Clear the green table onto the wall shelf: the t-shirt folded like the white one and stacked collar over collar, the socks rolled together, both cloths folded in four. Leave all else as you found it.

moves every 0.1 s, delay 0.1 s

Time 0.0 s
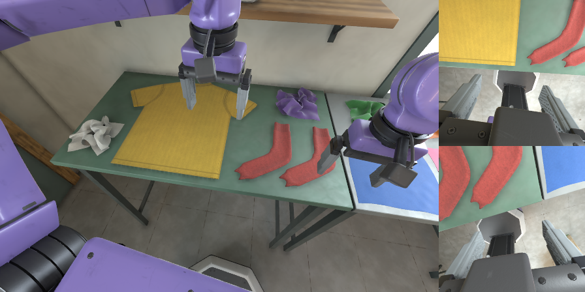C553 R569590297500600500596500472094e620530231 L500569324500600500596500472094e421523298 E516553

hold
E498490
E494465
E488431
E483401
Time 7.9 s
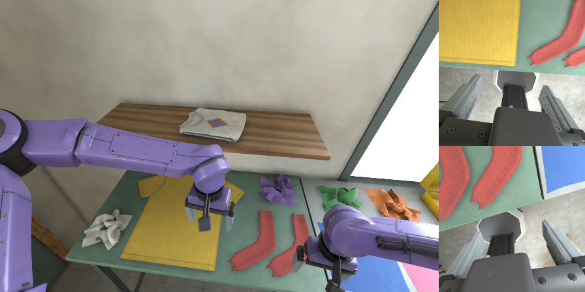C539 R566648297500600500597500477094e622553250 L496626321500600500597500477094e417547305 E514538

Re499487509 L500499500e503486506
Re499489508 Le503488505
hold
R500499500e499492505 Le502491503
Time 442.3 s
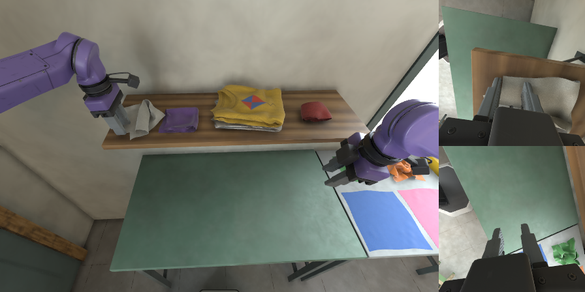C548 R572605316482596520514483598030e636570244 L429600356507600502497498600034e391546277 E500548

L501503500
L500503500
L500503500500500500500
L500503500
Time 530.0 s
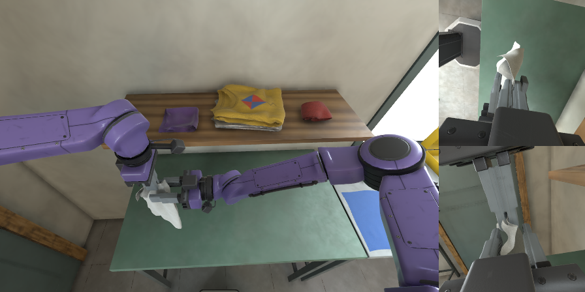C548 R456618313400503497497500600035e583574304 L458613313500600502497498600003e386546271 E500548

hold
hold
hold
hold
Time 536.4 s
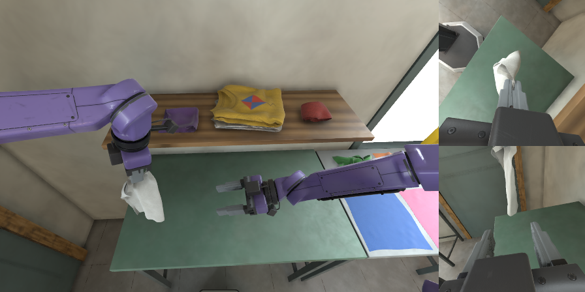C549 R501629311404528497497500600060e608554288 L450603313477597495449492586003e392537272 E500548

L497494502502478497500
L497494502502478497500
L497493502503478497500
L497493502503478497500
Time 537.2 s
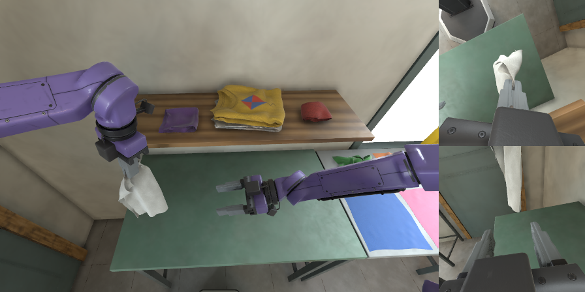C548 R501629311404528497497500600060e608554288 L448599315488599492413493549003e387541268 E500548

L497493502502478497500
L496493502502478497500
L496493502502478497500
L497493502502477497500
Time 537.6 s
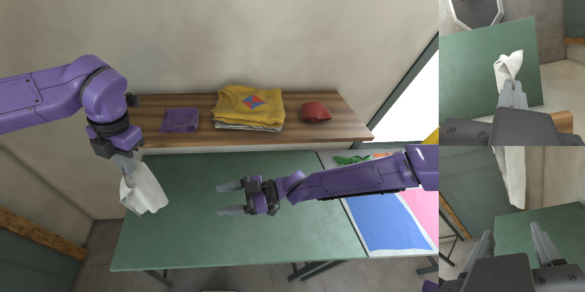C548 R501629311404528497497500600060e608554288 L447597315494599492404496527003e385542266 E500548

L497494502502477497500
L497494502501478497500
L497494503501478496500
L497493503500478496500
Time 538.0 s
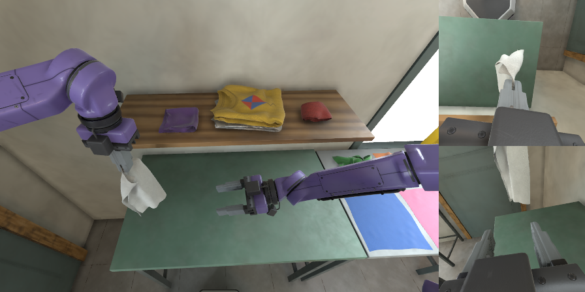C548 R501629311404528497497500600060e608554288 L446595316499600492400499503003e383544264 E500548

L497493503500478496500
L496493503499478496500
L496493503499478496500
L496493503499478496500
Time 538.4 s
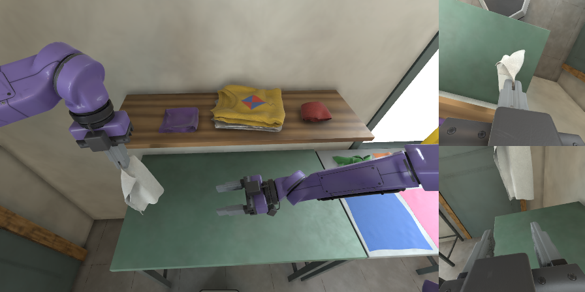C548 R501629311404528497497500600060e608554288 L444593317505600493402503479003e381546263 E500548

L497494503499478496500
L497494504499477496500
L497494504499477496500
L497494504499478497500
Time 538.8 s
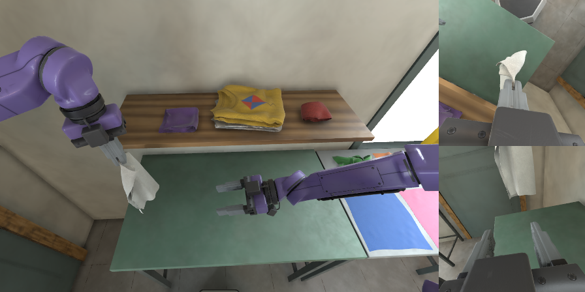C548 R501629311404528497497500600060e608554288 L443591318511599494410507456003e380548261 E500548

L497493504499478497500
L496493504499478496500
L496493505499478496500
L496493505500478496500
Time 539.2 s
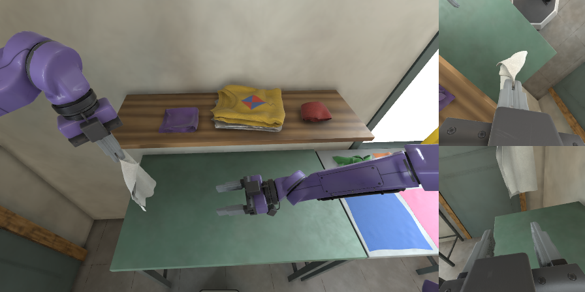C548 R501629311404528497497500600060e608554288 L443589319515599496422509439003e379549260 E500548

L497493505500478496500
L497493505500478496500
L497494505499478496500
L497494505499477496500
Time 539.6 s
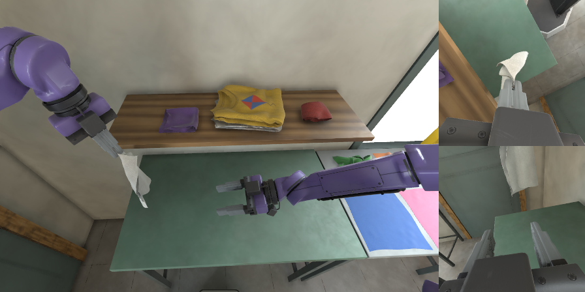C548 R501629311404528497497500600060e608554288 L441587321520598500439512422003e377550258 E500548

L497494505499477496500
L497493505499478496500
L497494505499479496500
L497494505499480497500
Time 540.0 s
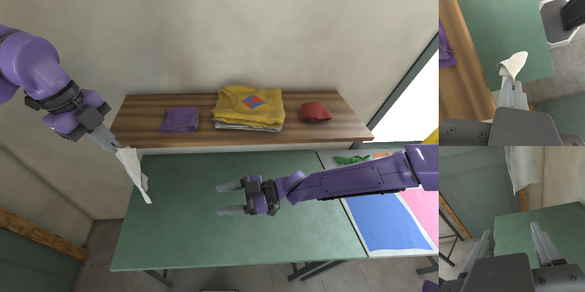C548 R501629311404528497497500600060e608554288 L440585322525597504463514408003e376552256 E500548

L497495504499482497500
L497495504500484498500
L498496503500487498500
L499497502500489498500
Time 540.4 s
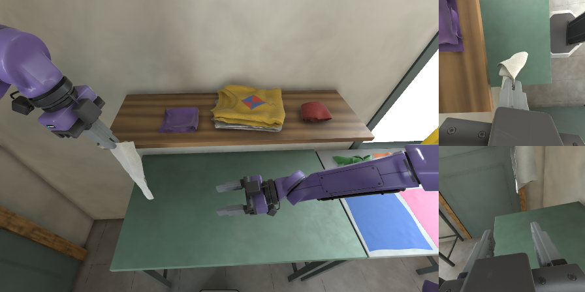C548 R501629311404528497497500600060e608554288 L439583324526596509482514403003e375553255 E500548

L499498501
hold
hold
hold
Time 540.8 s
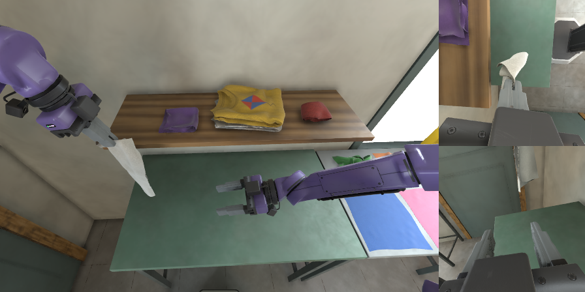C548 R501629311404528497497500600060e608554288 L439583324527596511489514402003e375553255 E500548

hold
hold
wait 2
L499500503500498500500
L497501506499496500500
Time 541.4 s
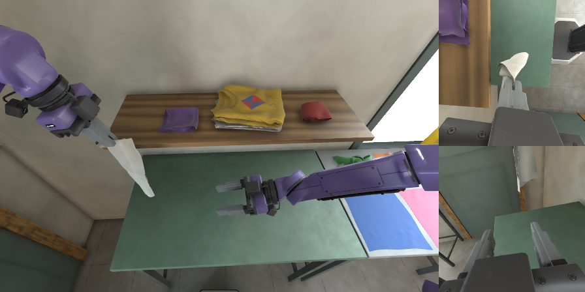C548 R501629311404528497497500600060e608554288 L439583324527596511489514402003e375553255 E500548

L494502510499494499500
L492503514499492499500
L491503516499490499500
L491503518499490499500
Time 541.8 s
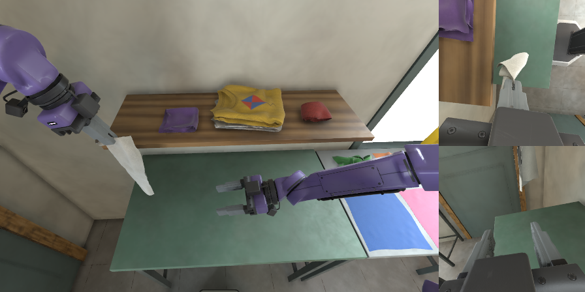C548 R501629311404528497497500600060e608554288 L437583327527596511496513401003e375553256 E500548

L491502518499489499500
L492502519498490499500
L494502519498491499500
L495502519499493499500
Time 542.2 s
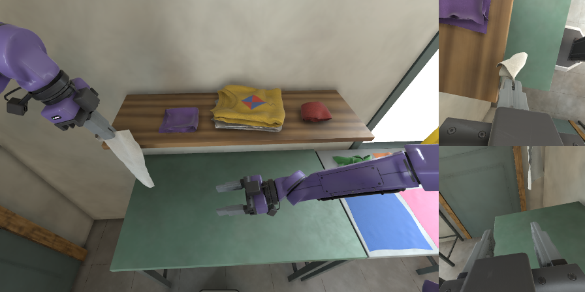C548 R501629311404528497497500600060e608554288 L435584333527596512507511401003e377552258 E500548

L496502519499495500500
L496501520
L496501520
L497501520
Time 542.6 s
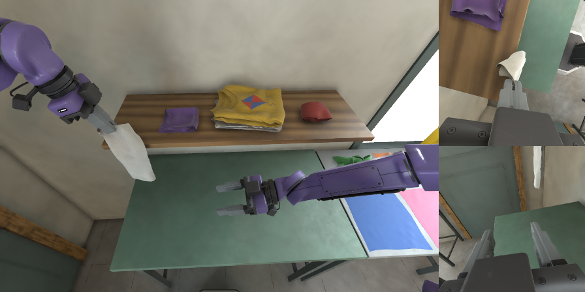C548 R501629311404528497497500600060e608554288 L433585339526596512512509401003e379550262 E500548

L497501520500500501500
L498501521
L498501521499500501500
L499500521
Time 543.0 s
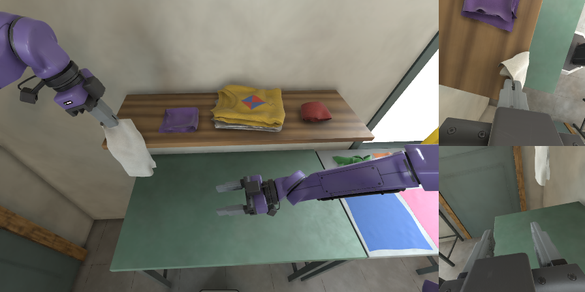C548 R501629311404528497497500600060e608554288 L432585345526596512512509401003e382548266 E500548

L499500520
L499500520500501501500
L499500520501502501500
L500500521
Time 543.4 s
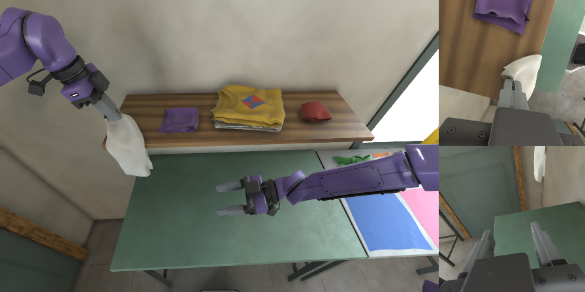C548 R501629311404528497497500600060e608554288 L432585352525596511511508401003e386547271 E500548

L500500521500502501500
L500499521500502501500
L500500520500502501500
L500500519
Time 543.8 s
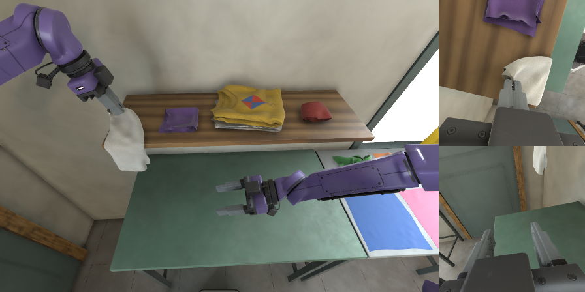C548 R501629311404528497497500600060e608554288 L432585358524596510509508401003e390545276 E500548

L500500517
L499500513500501501500
L500499509
hold
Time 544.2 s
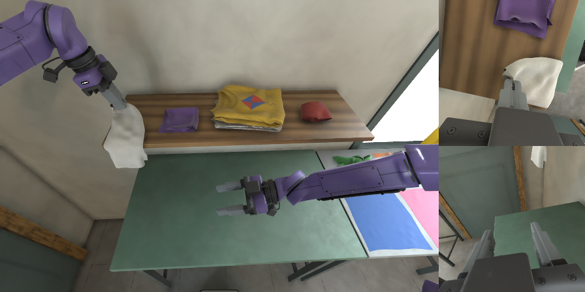C548 R501629311404528497497500600060e608554288 L431585363524597510508508401003e393545279 E500548

L500500502
L500500500
hold
hold
